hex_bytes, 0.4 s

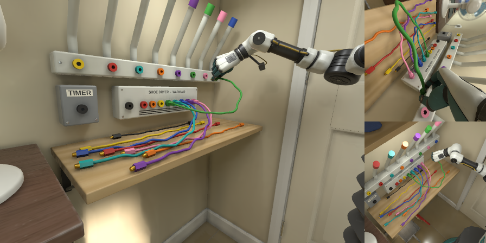R 158 -37 861, -34 57 75, -81 22 -54, 4, tips 15 33 124, 16 58 125, 7 45 62, -10 43 56, -22 42 51. Base. Camera 979, 1 20 98, 100 -3 0

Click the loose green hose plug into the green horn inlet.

5F5A8777067C7A866DFFF800800800800800800800800800800800800800800800800800800
